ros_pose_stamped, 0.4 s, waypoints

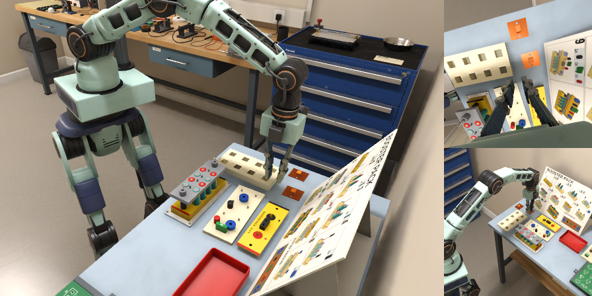R 632 221 929, -1 0 -100, 94 33 -1, 22. Base. Camera 1076 -355 1488, -63 54 -56, 64 77 3
pose: {position: {x: 0.6317, y: 0.2205, z: 0.9291}, orientation: {x: -0.579, y: -0.816, z: 0.005, w: 0.004}}
gripper: {position: 0.0222}
base: {forward: 0.0000, left: 0.0000, turn_left: 0.000}

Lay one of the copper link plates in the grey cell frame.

pose: {position: {x: 0.6665, y: 0.2732, z: 0.8931}, orientation: {x: -0.578, y: -0.816, z: 0.000, w: 0.001}}
